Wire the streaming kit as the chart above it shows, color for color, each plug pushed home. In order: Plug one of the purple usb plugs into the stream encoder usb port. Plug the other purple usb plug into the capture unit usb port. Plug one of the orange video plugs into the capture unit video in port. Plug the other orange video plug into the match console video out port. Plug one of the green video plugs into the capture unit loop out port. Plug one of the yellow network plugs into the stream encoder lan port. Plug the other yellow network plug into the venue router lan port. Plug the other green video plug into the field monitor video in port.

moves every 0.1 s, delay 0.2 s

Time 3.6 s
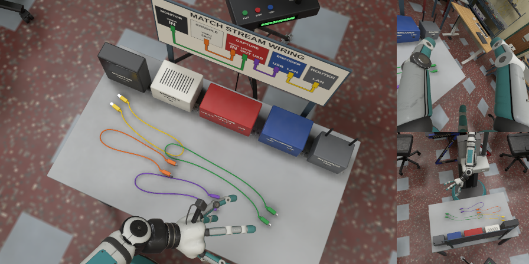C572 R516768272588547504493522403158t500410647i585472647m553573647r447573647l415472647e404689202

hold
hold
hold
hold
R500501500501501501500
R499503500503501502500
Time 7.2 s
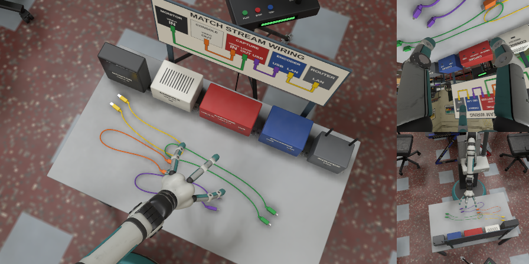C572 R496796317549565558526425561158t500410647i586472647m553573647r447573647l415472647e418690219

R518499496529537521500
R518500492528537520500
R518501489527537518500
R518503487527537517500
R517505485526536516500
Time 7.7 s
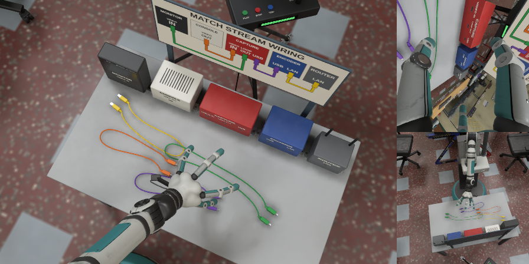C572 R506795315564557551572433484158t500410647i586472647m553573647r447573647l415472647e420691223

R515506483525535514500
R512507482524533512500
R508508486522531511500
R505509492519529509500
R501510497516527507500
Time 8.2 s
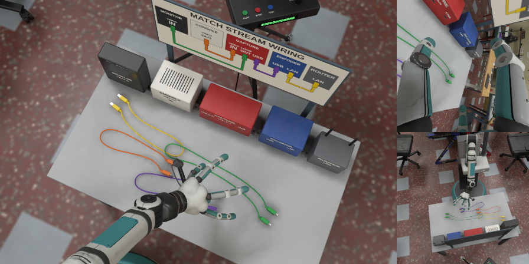C572 R514799307576556532553473419158t500410647i586472647m553573647r447573647l415472647e423692228

R498510499515525505500
R496510498514524504500
R494512497512523504500
R493512496511521504500
R491512496510520504500
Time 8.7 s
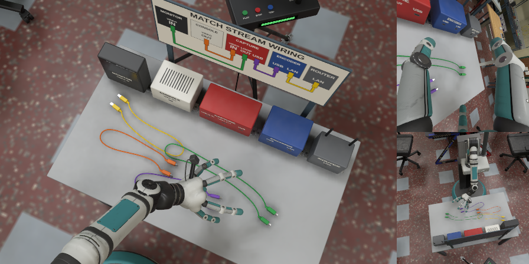C572 R513805305581558510511502401158t500410647i586472647m553573647r447573647l415472647e426696237

R490511495508518503500
R489511495507517503500
R490509495506516502500
R490509496505514502500
R490508496505512502500
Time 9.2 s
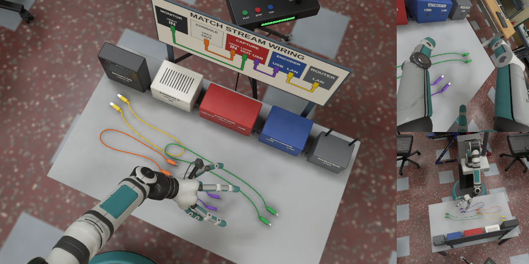C572 R507811303578563493477517404158t500410647i586472647m553573647r447573647l415472647e427699244

R491507496504510501500
R492506496503509501500
R493504497502507501500
R495502498502505501500
R497502498501503501500
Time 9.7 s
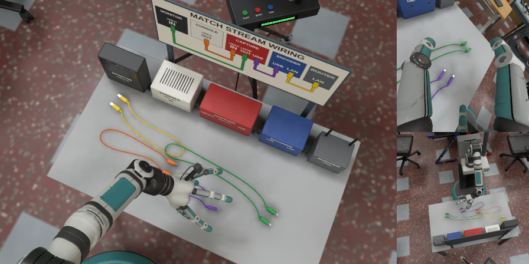C572 R502815301574565483460523411158t500410647i586472647m553573647r447573647l415472647e427701248

hold
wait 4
R501498498
R501498497
hold
hold
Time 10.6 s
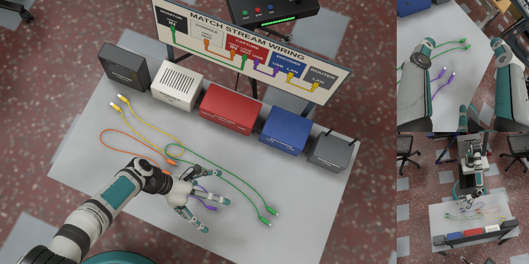C572 R502816301573566481457523413158t500410647i586472647m553573647r447573647l415472647e427701248

hold
R503521499t500503500i497501500m498497500r502497500l503501500
R506539498501501499500t500507500i494502500m496495500r504495500l506502500
R506536498t500509500i491503500m495493500r505493500l509503500
R504520498t500510500i490503500m494492500r506492500l510503500
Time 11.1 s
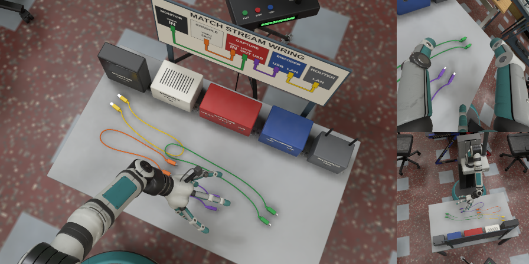C572 R503824300573566481457523413157t500413647i582473647m551570647r449570647l418473647e430705253

R503511497t500509500i490503500m494491500r506491500l510503500
R503511497t500507500i490503500m494491500r506491500l510503500
R503512498t500505500i490503500m494491500r506491500l510503500
R503511499t500505500i490504500m494491500r507491500l510504500
R502506499t500506500i490504500m493491500r507491500l510504500
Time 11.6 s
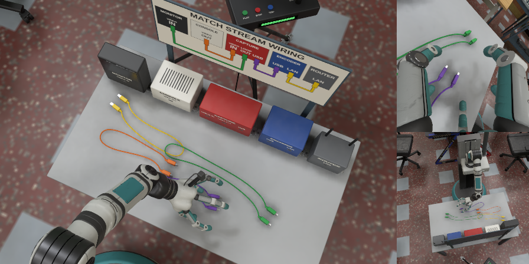C572 R505833300573565481456524413127t500427647i567478647m542557647r458557647l433478647e433709258

Rt500507500i490504500m493491500r507491500l510504500
Rt500508500i489503500m493491500r506491500l511503500
Rt500509500i489503500m493491500r507491500l511503500
Rt500509500i489503500m493491500r507491500l511503500
Rt500509500i489504500m493491500r507490500l511504500
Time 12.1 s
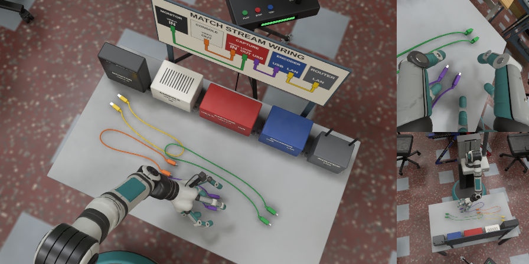C572 R505834300573565481457524413097t500438647i552483647m532544647r468544647l448483647e434710259

Rt500509500i489504500m493490500r507490500l511504500
Rt500509500i488504500m493490500r507490500l512504500
Rt500510500i488504500m493490500r507490500l512504500
Rt500511500i488504500m493490500r507490500l512504500
Rt500511499i494502499m496495499r504495499l506502499
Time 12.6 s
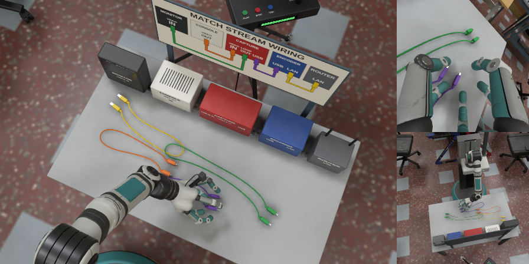C572 R505834300573565481457524413065t500452647i535489647m522530647r479530647l465489647e434710259

Rt500511499i494502499m496495499r503495499l506502499
Rt500511500
Rt500506500i499500500m500499500r501499500l501500500
Rt500509497i485505494m491487494r510487494l515505494
Rt500501500i499500500m500499500r501500500l501500500
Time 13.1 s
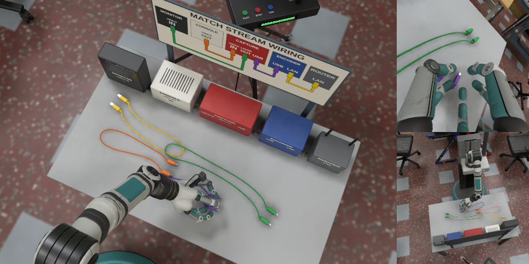C572 R505834300573565481457524413042t500468647i527492646m516523646r483522646l473491646e434710259

Rt500503501
Rt500510496i489503494m493491494r507491494l511503494
Rt500499500i503499501m502503501r498503501l497499501
Rt500499501
Ri509497504
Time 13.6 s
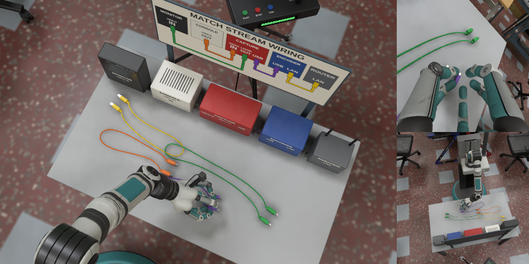C572 R505834300573565481457524413023t500477644i517494642m510514642r490515642l483494642e434710259

R501502499
R503505499499499501500
R504509498
R505511498
R504511498
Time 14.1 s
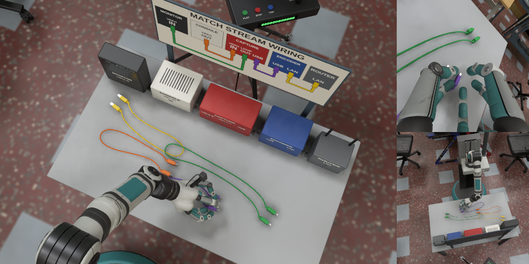C572 R506837299573566481457523413038t500473647i526492646m516522646r485522646l475492646e435711260

R502509498t500501500
R501508498i499500500r500499500
R500505499t500505498i495502498m497496498r503496498l505502498
R500504499t500502500i499501500m499499500r500499500l501500500
R500505499t500503501i497501501m498497501r502497501l503501501
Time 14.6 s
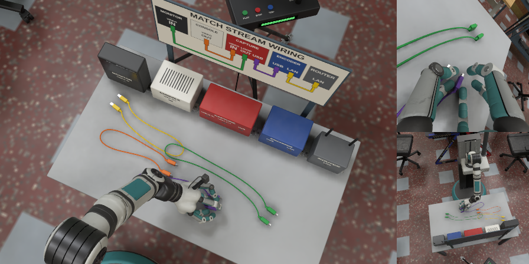C572 R507842299573566481457523413036t500474646i524492646m515521646r485521646l475492646e437714262

Rt500502501
R500501499t500501500i498500500m499499500r501499500l501500500
Rt500506498i492502497m496494497r504494497l507503497
Rt500509496i488504494m493491495r506491495l511504495
Rt500509496i489504494m493491495r507491495l511504495
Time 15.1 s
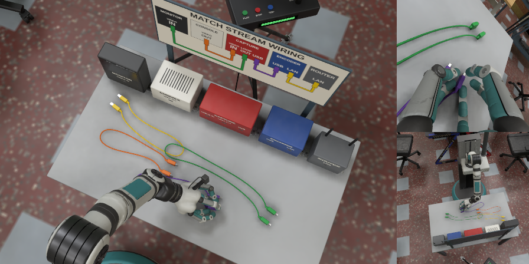C572 R507843299573566481457523413024t500480646i519494645m512516645r488517645l481493645e437715263

Rt500506497
Rt500503499i496501499m498496498r502493497l506504497
Ri498501500
Rm499498499
Rt500502499i498501499m498498499r501493497
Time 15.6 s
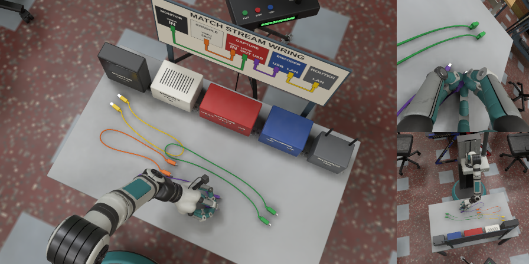C572 R507843299573566481457523413011t500487643i510496642m507510642r494514643l487493643e437715263

Rl505505497
hold
Ri498501499
Rm498497499
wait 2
Rt500502499i497501499
hold
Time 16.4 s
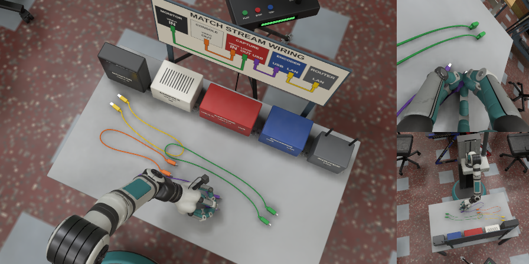C572 R507843299573566481457523413010t500487643i510496642m507509642r494514643l487493643e437715263

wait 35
R500494499
R500486499
R500477499
R500471499
R500477499
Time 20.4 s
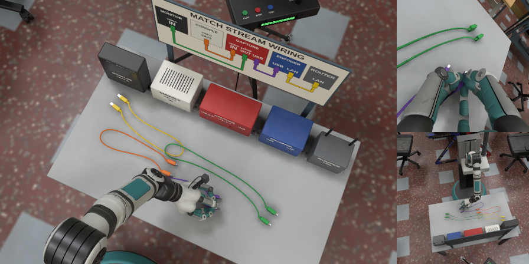C572 R507838299573566481457523413010t500487643i510496642m506509642r494514643l487493643e436712260

R500489499
hold
hold
hold
hold
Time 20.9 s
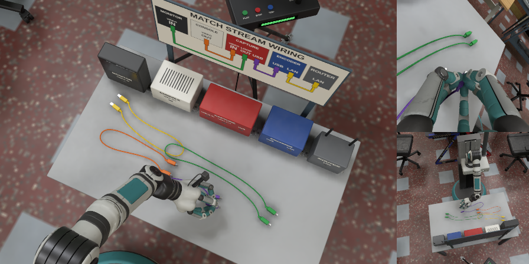C572 R507832299573566481457523413010t500487643i510496642m506509642r494514643l487493643e434709257

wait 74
R504489501507499502500
R508480503515498505500t500508496i490504493m493491493r507486492l513508492
R512478505521497508500t500516490i480507484m487482484r513478482l523511482
R515483507523496510500t500518488i478508481m486480481r514475479l526512479
R518487510523495511500
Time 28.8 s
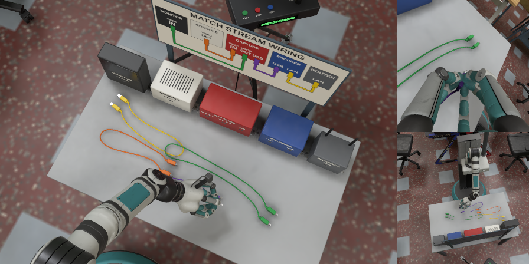C572 R510827301569572496457536417007t500489642i508497641m506508642r495513643l489493643e433703248

R520490512524495511500i480507484r513476480
R521493514523495511500
R521495514522494512500
R520497512519494511500
R518498511517495510500
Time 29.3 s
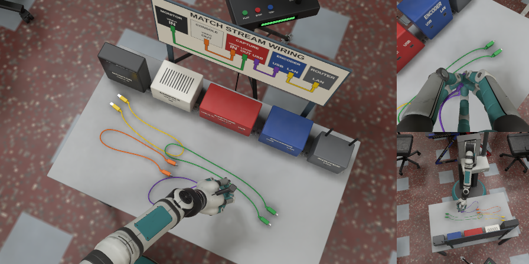C572 R520822310552579533454558433006t500490642i507498640m506508641r496512643l489493642e438700238

R521499514519494511500t500514491i482506486m488483485r511478483l521511483
R526501517522492513500t500512492i485505489m490486487r509481486l519510486
R529504519523490514500t500513491i484505487m489484486r510480484l520511484
R529506520523488514500t500515489i481506484m487482483r512477481l523512481
R528508519523487513500t500516488i480507483m486481481r513476479l524512479
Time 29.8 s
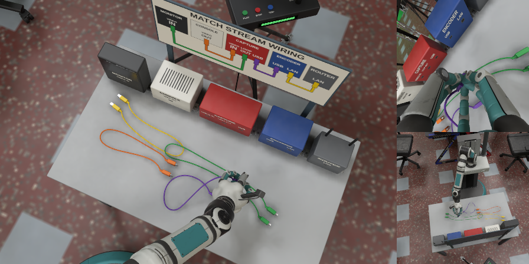C572 R531823319528570566448569450006t500490642i507498640m506508642r496512643l489493643e454707237

R526509518522487511500r513476480l524512480
R523510518520487509500
R520510517518487506500m486481482
R518510515516488504500t500516489
R515509514514489502500
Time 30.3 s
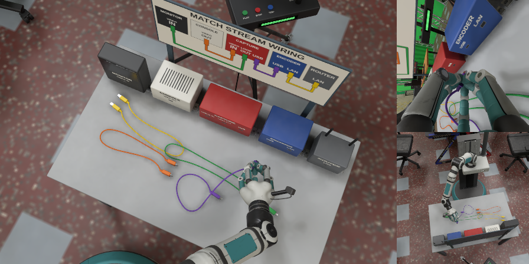C572 R545828331496541591445575464006t500490642i507498640m506508641r496512643l489493643e477732240

R513509512512490500500
R511508512511490499500
R510508511510491497500
R509509511509493496500t500514491i483506487m488483485r511478483l521511483
R507509511507495495500t500516489i480507484m486481482r513476480l524512480
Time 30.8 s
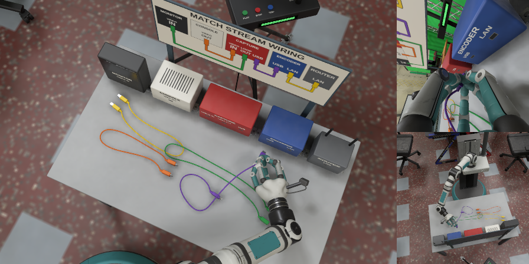C572 R551832337479524595451581469006t500490642i507498640m506508641r496512643l489493643e487758243

R505509511504497495500t500511492i486505489m490486488r509481486l518510486
R503505507t500509494i488504492m491488490r507483488l516509489
hold
Rl516509488
Ri488504491
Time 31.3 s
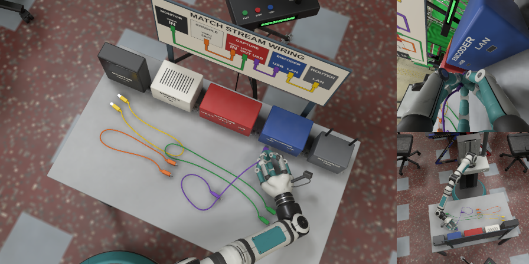C572 R554836341475519595457586472006t500489643i507497641m506508642r495512643l489493643e489773244

Rr508483488
Rt500511493i487504490m491487489l517510487
R498498500i486505490r509482487l518510487
R498498501i486505489m490486488r509482486l519510486
Rt500512492r509481486
R498499500
hold
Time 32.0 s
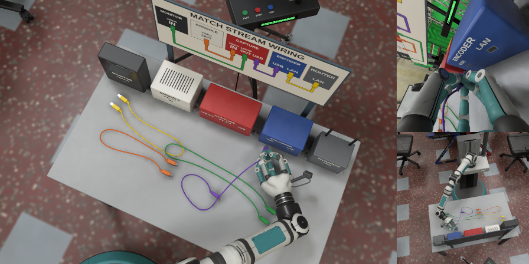C572 R553835341476519595457586472006t500490643i507497641m506508642r495512643l489493643e488772244

hold
R501501502500501500500
R502504505500501501500
R502503506
R502500505
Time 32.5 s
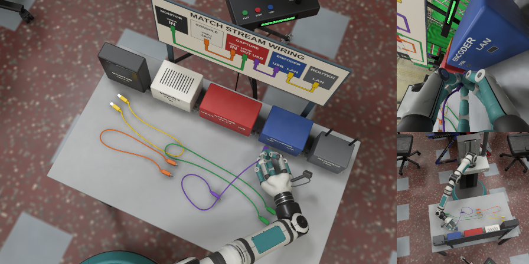C572 R554836342476519595457586472006t500490643i507498641m506508642r495512643l489493643e488774245

R501498503
R501499503
R500499503
R500499503
R500498502
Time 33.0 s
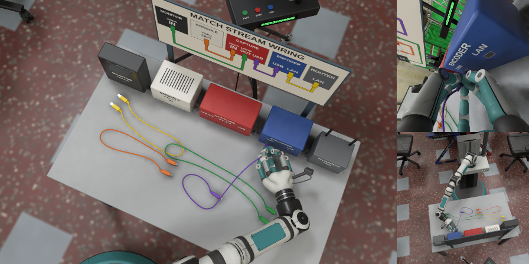C572 R555837345476519595456586472006t500490643i507498641m506508642r495512643l489493643e488779245

R500498502
R500499503t500514490i483506486m488484485r511479483l522511482
Rt500516489i480507484m487481482r513477480l524512480
Rt500517488i479507483m486480481r513475479l525513479
hold
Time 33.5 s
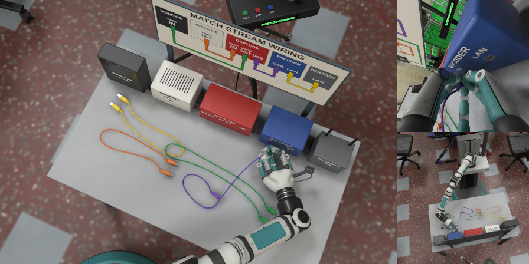C572 R556837345476519595456586472006t500490642i507498640m506508641r495512643l489493643e488781246

R499499502501501500500t500518487i479507482m485479480r514475478l526513478
R499498502501501501500i478507481m485479479r514474477l527513477
R499498503501500502500
R499499504
R499499504500500498500t500518487r515474477
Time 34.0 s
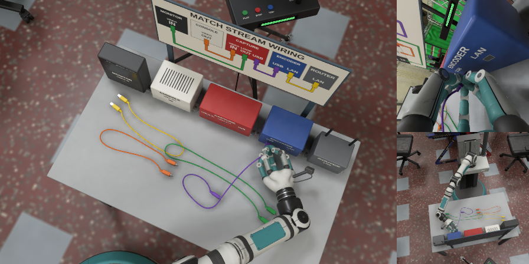C572 R556837346476517596455585473006t500490642i506498640m505508641r495512643l489493643e488782245

R499499505498501495500
R499500505498501494500
R498500504498500495500
R498501504498500496500
R498501504498500497500
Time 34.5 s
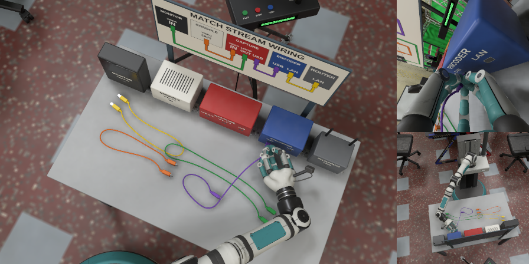C572 R556837346478521595460587471005t500491642i506498640m505508641r496512643l490493643e488779246

hold
hold
R499500504502505495500
R499500504503510489500
R498500503503512487500
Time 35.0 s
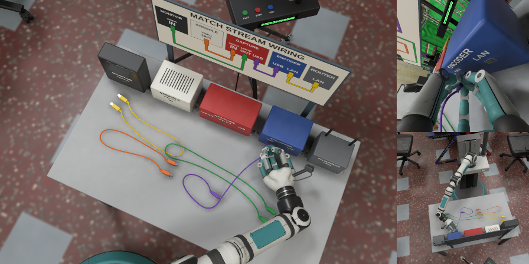C572 R556837346481522596464589472005t500491642i506498640m505508641r496512643l490493643e488775246

R497501503502512487500
R497501503502512487500
R497501503503512486500l526514477
R497502503503512486500
R497502503502511487500
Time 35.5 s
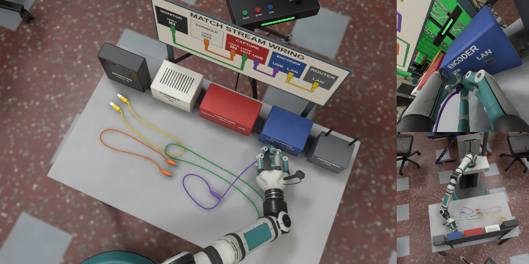C572 R556837346509517598483597484005t500491642i506498640m505508641r496512643l490493643e485759248

R497501501501507492500i478507481
hold
hold
R500500501
hold
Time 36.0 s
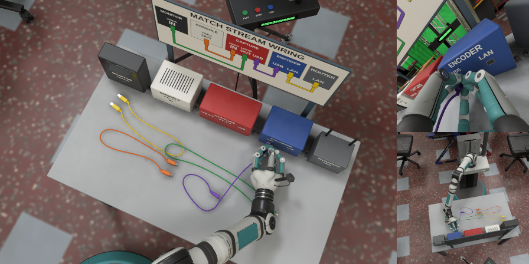C572 R556838346518514597491599487005t500491642i506498640m505507641r496512643l490492643e483756250

hold
R499499500498500509500
R499498500497499518500
R500497500497500521500r514474477
R500498500498501520500
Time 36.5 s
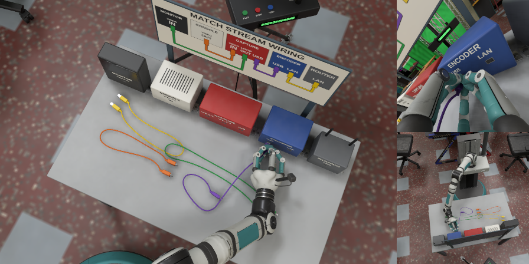C572 R556838346514519597475596485004t500491642i506498640m505507641r496512643l490492643e483755249

R499499502499501512500
R500499504
R500500505500500499500
R500500505500500497500
R499500505t500491504i508498507m506508506r493504504l492502504
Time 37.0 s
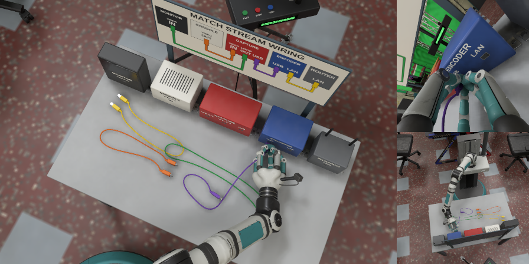C572 R557837346512522597462591484004t500491642i506498640m505507641r496512642l490492643e483755249

Ri506498507
hold
Ri499500502
Ri496502500
Ri495502500
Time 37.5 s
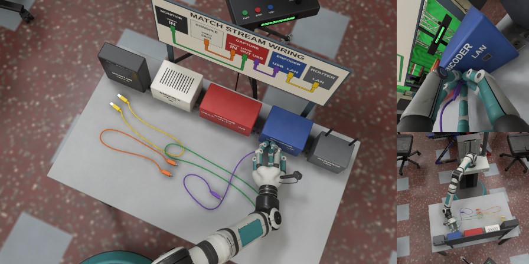C572 R556838348513522597464592484020t500484645i511496647m510515647r490517646l482494647e483755249

Ri494502501
Rt500498501i493502501m499498499r500498499l501501499
Rt500509496i484505488m490486491r509485491l516506491
Rt500519488i473509473m482475479r516475479l529510479
Rt500523484i470510465m480472473r519470473l534512472
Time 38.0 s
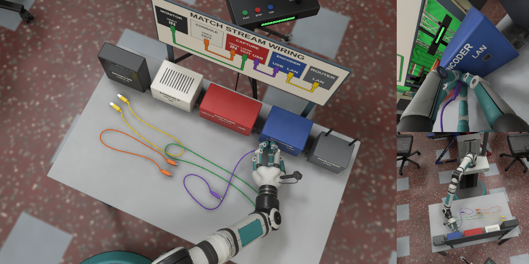C572 R557838348513522597464592484016t500485645i503499647m508512645r491515645l484494646e483755249

Ri474509472m483476476r516473476l529514475
Rt500516488i485505485m483481479r513475479
Ri503499507m483486482r511481482l526507478
Rt500492506i529490531m501512508r492506508l494497506
Rt500495505i526491528m500511508r492504507l496498505
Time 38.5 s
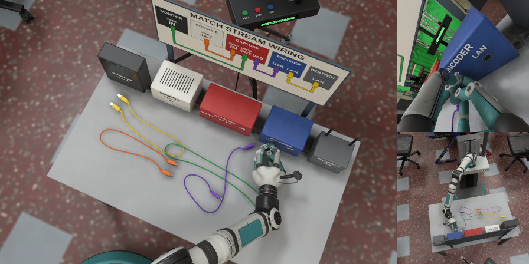C572 R557838348513522597464592484000t500492641i476508620m507499639r500506639l492498641e483755249

Rt500500504m500510507r493503506
Rt500508501m498503503r497495501l503505500
Rr500493499l505505499
Rt500507499i507497504m495496499r503493499l506504499
Rm494494500r504492498l507503499
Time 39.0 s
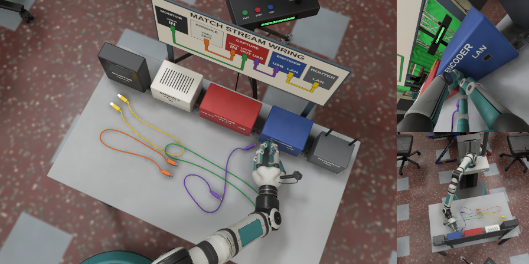C572 R556838347513522597464592484011t500490648i497503645m509510648r491513649l486495648e483755249

Rm493492500r505491499l509504500
Rt500505497i504496502m492490498r506488498l511504499
Rt500509496i500497501m492490492r506490494l510503494
R498495497498500499500t500507496i502496501m493492491r505492492l508503492
R492487488492501499500t500499498i510494504m498499493r500499494l500500494
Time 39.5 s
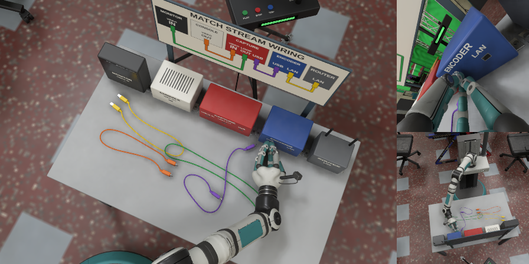C572 R556838347513522597464592484008t500491649i498503645m508510652r492511652l489497651e483755249

R485479482485501497500t500488498i523489503m504507496r495506496l491497496
R480474483478499492500t500483498i531487503m507511497r492510497l487496497
R478476489473497487500i527490501
R478478495471496483500i515495499r495506500
R480482500472496481500r499502500l496499501
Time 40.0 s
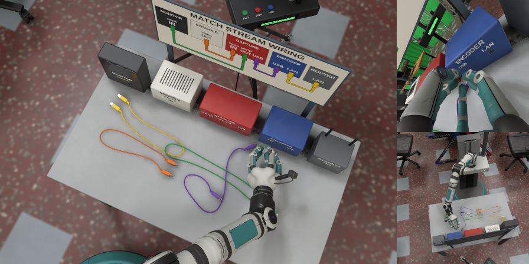C572 R549829341516548586474586457032t500476646i520493647m513519646r485520646l478494646e473732247

R483486504475496481500l499499501
R484490505477496480500
R484493508479495475500
R483496510481494472500i499501501r501500500
R485501511484494473500
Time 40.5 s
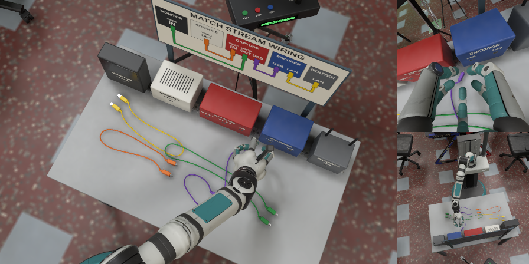C572 R541824342535572560508562422038t500474646i526491646m516522646r484522646l475492647e458718250

R488505511486495476500
R492513511487495479500
R495518511488496482500
R499518510491497488500
R502516508495498493500
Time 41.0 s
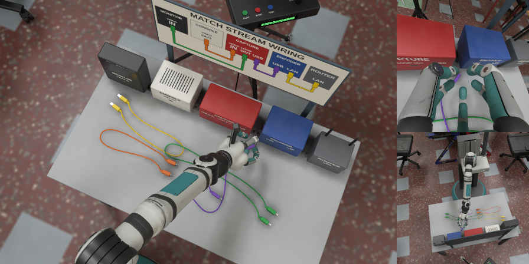C572 R536828348559566547536530412037t500473646i525492647m516522646r484522646l475492647e451720259

R504513505
R503510503
R502505502
hold
hold
